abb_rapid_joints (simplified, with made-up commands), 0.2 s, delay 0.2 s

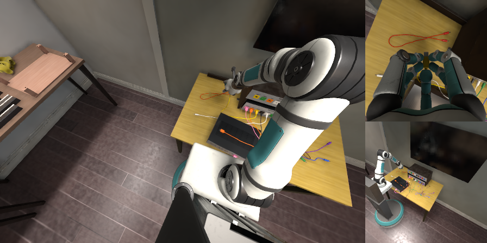R joints -12 25 118 -2 8 132, 633 119 966, 48 9 -87, -39 -87 -31, 22, tips 0 -22 146, 22 -7 147, 9 9 144, 12 -17 93, -11 -6 144. Torso joints 714. Base. Camera -2 210 1637, 39 16 -91, 37 -93 0
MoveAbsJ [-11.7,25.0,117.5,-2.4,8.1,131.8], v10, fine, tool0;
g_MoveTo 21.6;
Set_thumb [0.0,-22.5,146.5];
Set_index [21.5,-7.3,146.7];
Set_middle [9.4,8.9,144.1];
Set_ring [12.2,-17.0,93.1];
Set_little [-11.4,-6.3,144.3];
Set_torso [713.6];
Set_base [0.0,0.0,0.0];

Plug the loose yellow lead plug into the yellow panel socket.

MoveAbsJ [-9.1,18.5,126.2,1.6,5.6,128.8], v200, fine, tool0;
g_MoveTo 6.6;
Set_index [22.1,-7.1,146.5];
Set_middle [-1.6,-1.5,135.2];
Set_ring [12.0,-16.7,93.6];
Set_little [2.0,1.9,135.3];
Set_base [-0.1,0.0,0.0];
